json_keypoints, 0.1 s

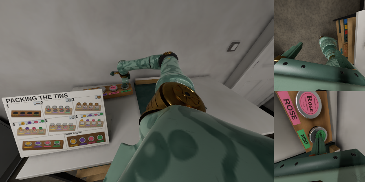R 405 -656 90, 18 -33 -92, 53 -76 38, 0. L 360 309 329, 0 0 -100, 0 -100 0, 110. Base. Head -70 39. Camera 85 -80 537, 27 -73 -63, -94 -34 0
{"right": {"points": [382.5, -616.0, 200.5, 399.3, -648.3, 85.7, 410.1, -663.7, 93.4]}, "left": {"points": [359.9, 309.5, 449.0, 360.0, 244.4, 329.0, 359.8, 374.4, 328.9]}, "base": [0.0, 0.0, 0.000], "head": [-1.220, 0.681]}

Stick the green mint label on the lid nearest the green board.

{"right": {"points": [397.8, -637.3, 205.5, 400.2, -649.1, 85.7, 411.7, -665.5, 89.3]}, "base": [-0.1, 0.0, 0.000], "head": [-1.218, 0.681]}
